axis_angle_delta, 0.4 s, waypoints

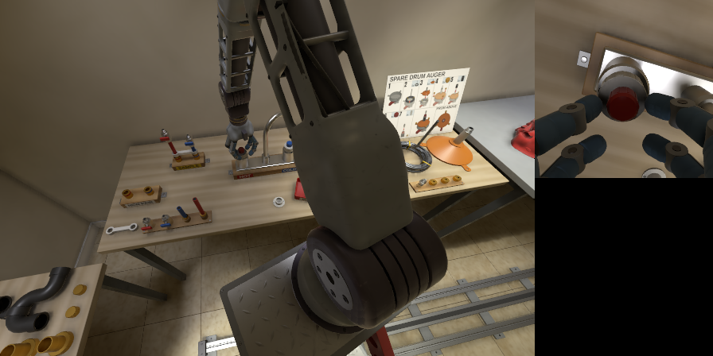R 736 -16 141, 0 0 -100, 2 -100 0, 32, tips 18 -24 146, 18 24 146, -18 23 146, -18 -23 146. Base. Head -28 54. Camera 199 156 721, 53 -27 -81, -46 -89 0

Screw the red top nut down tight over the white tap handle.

position: 0.8 -1.4 0.0; rotation: 0.00 0.00 1.00 54.5; gripper: 3.2; thumb: 0.0 0.0 0.0; index: 0.0 0.0 0.0; middle: 0.0 0.0 0.0; ring: 0.0 -0.1 0.0
base: 0.0 0.0 0.0
head: -0.1 0.0
